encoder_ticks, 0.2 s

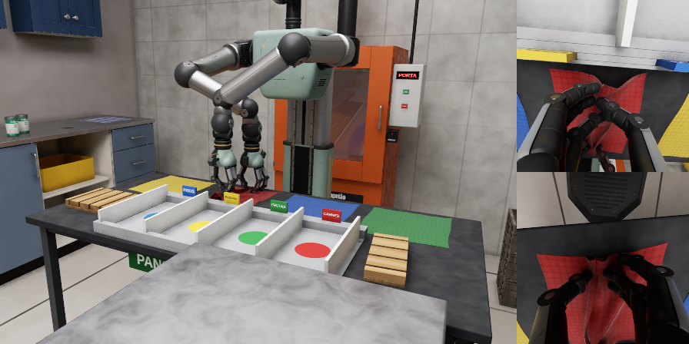R joints 78 7 -117 108 -66 -20 91, 331 -2 11, 0 1 -100, -15 99 1, 14, tips 0 -25 145, 23 29 147, 0 7 147, -23 13 146. L joints 93 2 -126 83 -54 6 -89, 508 4 49, 0 0 -100, 15 -99 0, 0, tips 0 -2 141, 23 -13 145, 0 -18 146, -23 6 144. Torso joints 816. Base. Camera 1550 886 460, -79 -56 -25, -58 82 1
2933,2128,716,3277,1300,1818,3081,14,0,-25,145,23,29,147,0,7,147,-23,13,146,3102,2071,612,2998,1431,2121,1040,0,0,-2,141,23,-13,145,0,-18,146,-23,6,144,816,0,0,2048

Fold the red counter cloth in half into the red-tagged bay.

2932,2128,714,3275,1300,1818,3080,7,0,-21,144,23,27,146,0,2,147,-23,12,146,3102,2070,612,2997,1430,2122,1040,0,0,-5,140,23,-13,145,0,-13,145,-23,6,143,816,0,0,2048
